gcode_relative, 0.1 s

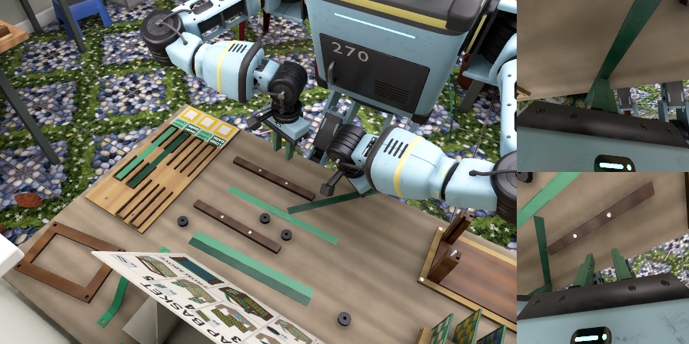R 314 -107 67, 0 1 -100, -28 -96 -1, 32. L 279 103 15, -33 22 -92, -53 -85 -1, 0. Base. Camera 881 183 758, -53 -34 -78, -54 84 0

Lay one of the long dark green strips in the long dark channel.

T2 G91 G1 X0.7 Y0.2 Z13.7 A0.0 B0.0 C0.0 S0.4
